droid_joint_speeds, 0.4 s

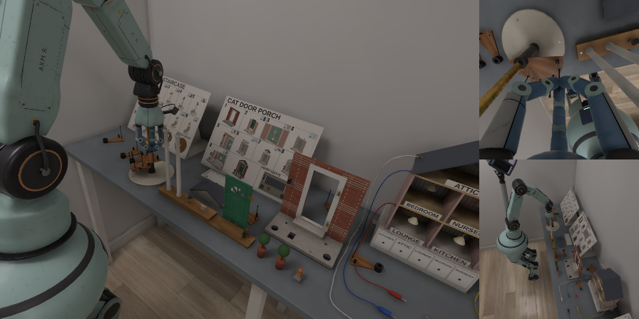R joints -15 10 125 -3 38 152, 348 94 958, -1 0 -100, -71 -71 1, 0, tips 0 -8 145, 8 4 146, -7 4 146. Torso joints 270. Base. Camera -152 -559 1418, 73 44 -52, 57 -82 10

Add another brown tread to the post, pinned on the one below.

[0.04, -0.01, 0.06, 0.09, -0.11, -0.12, 1.00, 0.000, 0.000, 0.000, 0.000, 0.000, 0.000, 0.000, 0.000, 0.000, 0.000, 0.000, 0.000, 0.000]
